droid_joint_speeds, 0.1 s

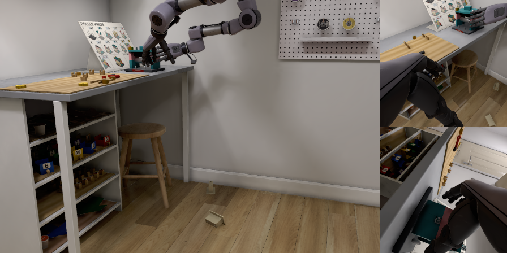R joints -20 7 104 78 -32 -153, 436 -195 862, 93 -9 -35, 11 99 3, 96, tips 15 -12 123, 26 105 124, 5 106 125, -16 106 122, -40 103 103. L joints -55 14 135 38 -46 -8, 160 199 890, -11 -40 -91, -98 21 3, 96, tips 15 12 123, 26 -105 124, 5 -106 125, -16 -106 122, -40 -102 103. Torso joints 655. Base. Camera -693 1508 998, 47 -85 -24, -88 -48 -1

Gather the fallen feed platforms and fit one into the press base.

[-0.24, 0.03, 0.20, 0.07, 0.05, -0.05, 0.00, 0.000, 0.000, 0.000, 0.000, 0.000, 0.000, 0.000, 0.000, 0.000, 0.000, 0.000, 0.000, 0.000, 0.000, 0.000, -0.01, 0.00, 0.00, 0.00, 0.00, 0.00, 0.00, 0.000, 0.000, 0.000, 0.000, 0.000, 0.000, 0.000, 0.000, 0.000, 0.000, 0.000, 0.000, 0.000, 0.000, 0.000, 0.000, 0.000, 0.000, 0.00]
